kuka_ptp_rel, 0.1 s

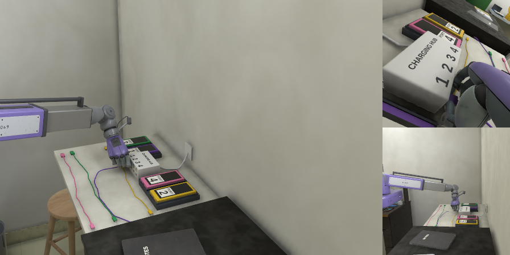R joints -27 77 179 -36 -89 130, 668 183 10, 21 0 -98, -7 -100 -1, 0, tips 11 38 102, 19 61 104, 7 33 70, -8 29 64, -17 31 56. Torso joints 704. Base. Camera 263 -1152 781, 42 82 -39, 89 -45 3

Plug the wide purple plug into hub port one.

PTP_REL {A1 -0.18, A2 -0.05, A3 -4.3, A4 0.03, A5 -0.05, A6 0.18}
SET_thumb({thumb_x -4.7, thumb_y -11.7, thumb_z 8.3})
SET_index({index_x -2.9, index_y 12.5, index_z 11.1})
SET_little({little_x -0.3, little_y -0.1, little_z -1.3})
